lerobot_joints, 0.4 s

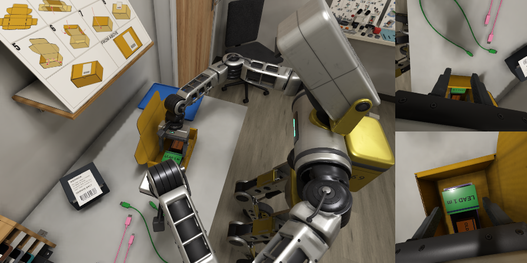R joints 89 14 -97 76 -81 69 -31, 497 22 67, 0 26 -96, 100 1 0, 84. L joints 65 59 -45 111 -94 101 -44, 439 254 178, 17 -20 -96, 98 1 17, 41. Torso joints 380. Base. Camera 301 491 770, 14 -64 -75, -96 -26 5
{"right_j1.pos": 89.1, "right_j2.pos": 13.9, "right_j3.pos": -97.3, "right_j4.pos": 75.5, "right_j5.pos": -81.1, "right_j6.pos": 69.2, "right_j7.pos": -31.1, "right_grip.pos": 76, "left_j1.pos": 64.9, "left_j2.pos": 58.6, "left_j3.pos": -45.1, "left_j4.pos": 110.6, "left_j5.pos": -93.6, "left_j6.pos": 100.6, "left_j7.pos": -44.4, "left_grip.pos": 37, "t1.pos": 379.6, "forward.pos": 0.0, "left.pos": 0.0, "turn_left.pos": 0.0}

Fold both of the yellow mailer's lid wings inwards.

{"right_j1.pos": 95.8, "right_j2.pos": 18.7, "right_j3.pos": -94.0, "right_j4.pos": 79.2, "right_j5.pos": -76.1, "right_j6.pos": 78.0, "right_j7.pos": -31.1, "right_grip.pos": 76, "left_j1.pos": 65.0, "left_j2.pos": 58.5, "left_j3.pos": -45.1, "left_j4.pos": 110.6, "left_j5.pos": -93.6, "left_j6.pos": 100.7, "left_j7.pos": -44.4, "left_grip.pos": 37, "t1.pos": 379.5, "forward.pos": 0.0, "left.pos": 0.0, "turn_left.pos": 0.0}
